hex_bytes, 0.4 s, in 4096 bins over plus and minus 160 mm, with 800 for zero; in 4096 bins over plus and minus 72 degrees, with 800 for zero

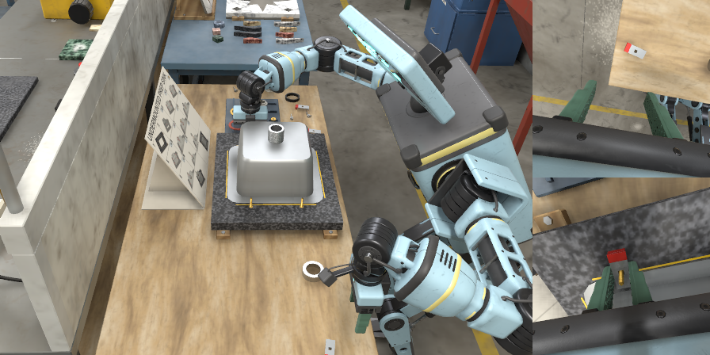R -22 1010 1430, 0 100 -5, 100 0 3, 21. L 220 883 644, 0 100 0, -1 0 100, 66. Base. Camera 1076, 2 63 77, 100 -3 0

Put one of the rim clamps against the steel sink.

8008008048017F1800AC280080080080080080065E800800800
